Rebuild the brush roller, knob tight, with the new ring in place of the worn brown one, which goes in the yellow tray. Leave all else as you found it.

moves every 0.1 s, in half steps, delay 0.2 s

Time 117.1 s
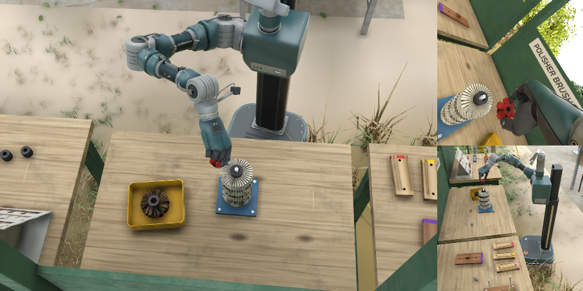C561 R489810412489597478548486413021t515521624i516569625m507545562r490543556l478542551e426792500

R533514496525506486500
R535518499515504491500
R531528501507502497500
R527532501
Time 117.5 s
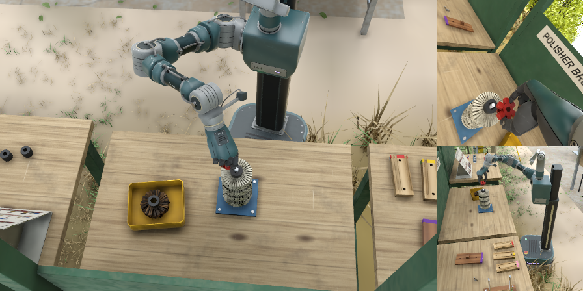C561 R496813411499600498543499410021t515521624i516570625m507545562r490543556l478542551e432791493

R516522501500500500500
R510508502
hold
hold
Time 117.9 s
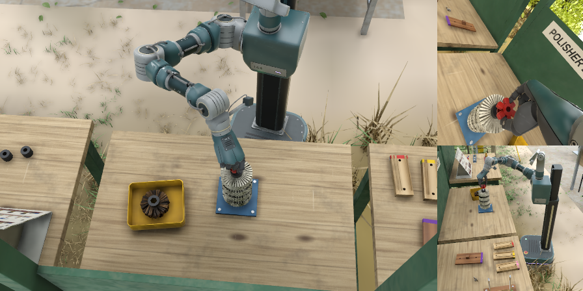C561 R500818411500600500542500409021t515521624i516570625m507545562r490543556l478542551e434793490

hold
hold
hold
R505498502
R506498504
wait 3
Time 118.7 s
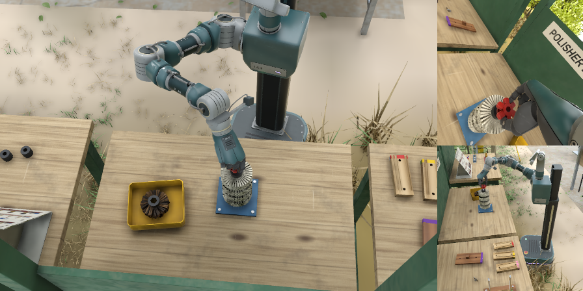C561 R501818412500600500542500409021t515521624i516570625m507545562r490543556l478542551e434793490

R505508496
R507516492
R508522494t503522494
R504520500
R504516503
